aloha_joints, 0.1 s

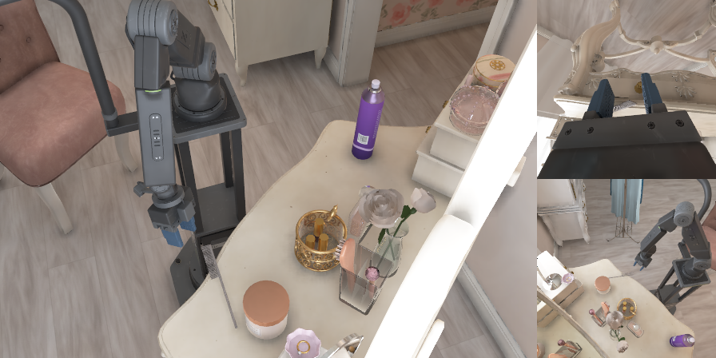R joints 27 33 128 70 12 -141, 299 -132 13, 30 7 -95, -69 70 -17, 44. Camera 1013 -165 1095, -58 20 -79, 32 95 0
[0.479, 0.580, 2.242, 1.214, 0.217, -2.463, 0.47]

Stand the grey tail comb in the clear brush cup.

[0.503, 0.577, 2.284, 1.534, 0.292, -2.532, 0.43]
